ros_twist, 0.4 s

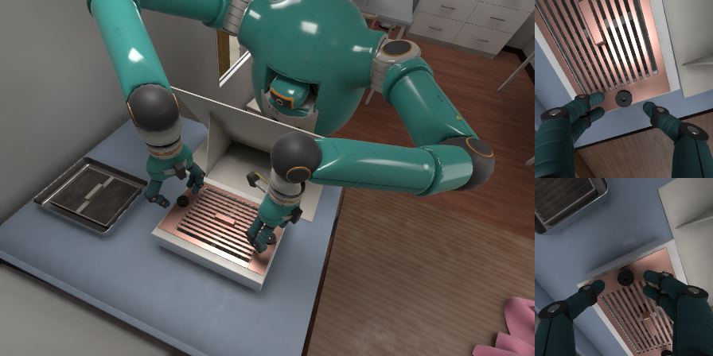R 564 -90 116, 2 -1 -100, -94 33 -2, 52, tips 0 -35 145, 12 35 146, -12 34 146. L 545 139 115, 4 -2 -100, -94 34 -4, 53, tips 0 35 146, 12 -34 147, -12 -35 146. Base. Camera 779 188 606, -58 -20 -79, -44 89 10

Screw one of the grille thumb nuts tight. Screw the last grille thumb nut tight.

right_twist: {linear: {x: -0.001, y: -0.003, z: 0.095}, angular: {x: 0.16, y: -0.56, z: -0.06}}
right_gripper: {position: 0.060}
right_thumb: {thumb_x: 0.000, thumb_y: 0.000, thumb_z: 0.000}
right_index: {index_x: 0.000, index_y: -0.004, index_z: 0.000}
right_middle: {middle_x: 0.000, middle_y: 0.000, middle_z: 0.000}
left_twist: {linear: {x: -0.002, y: 0.001, z: 0.094}, angular: {x: -0.21, y: -0.53, z: 0.58}}
left_gripper: {position: 0.060}
left_thumb: {thumb_x: 0.000, thumb_y: 0.000, thumb_z: 0.000}
left_index: {index_x: 0.000, index_y: 0.000, index_z: 0.000}
left_middle: {middle_x: 0.000, middle_y: 0.003, middle_z: 0.001}
cmd_vel: {linear: {x: 0.000, y: 0.000}, angular: {z: 0.000}}
